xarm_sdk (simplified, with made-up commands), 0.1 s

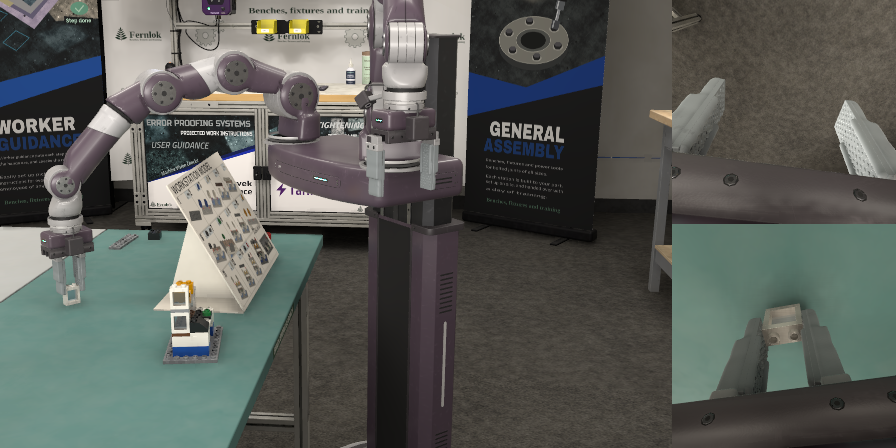R 575 -249 799, 0 0 -100, -99 -12 0, 31. L 219 419 1089, 0 0 -100, -100 2 0, 94. Base. Camera 1051 1455 1360, -54 -80 -25, -83 56 0
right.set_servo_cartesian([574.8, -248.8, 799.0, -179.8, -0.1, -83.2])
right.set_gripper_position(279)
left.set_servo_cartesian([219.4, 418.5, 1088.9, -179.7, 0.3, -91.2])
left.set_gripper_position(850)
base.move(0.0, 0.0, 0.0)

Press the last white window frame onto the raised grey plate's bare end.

right.set_servo_cartesian([575.4, -246.6, 800.1, -179.7, -0.1, -83.2])
right.set_gripper_position(3)
left.set_servo_cartesian([219.4, 418.6, 1088.8, -179.7, 0.2, -91.2])
